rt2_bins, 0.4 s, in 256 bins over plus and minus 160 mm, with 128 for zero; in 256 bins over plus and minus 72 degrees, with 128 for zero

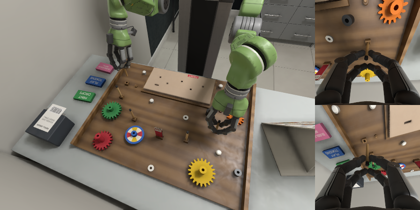R 444 -241 148, 34 -9 -94, 26 97 0, 4, tips 18 -10 147, 18 10 147, -18 7 146, -18 -7 146. L 566 192 88, 26 -3 -97, 13 99 0, 4, tips 18 8 147, 18 -12 147, -18 -7 146, -18 7 146. Base. Camera 838 122 596, -48 -26 -84, -35 93 -9

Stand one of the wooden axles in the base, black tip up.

0 93 199 122 128 128 128 255 128 128 128 128 128 128 128 128 128 128 128 128 128 128 128 128 128 128 255 128 128 128 128 128 128 128 128 128 128 128 128 128 128 128
